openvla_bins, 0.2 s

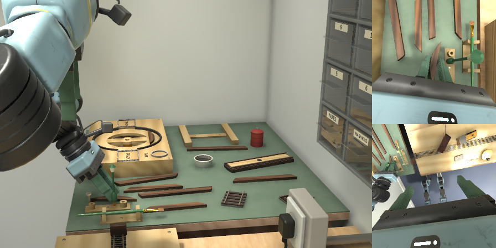R -180 -36 746, 0 95 31, 17 31 -94, 110. L -172 161 1111, 57 79 24, -3 31 -95, 22. Base. Camera 1316, 0 -95 -31

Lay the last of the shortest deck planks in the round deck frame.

128 128 128 128 128 128 255 128 129 128 128 128 128 51 128 128 128
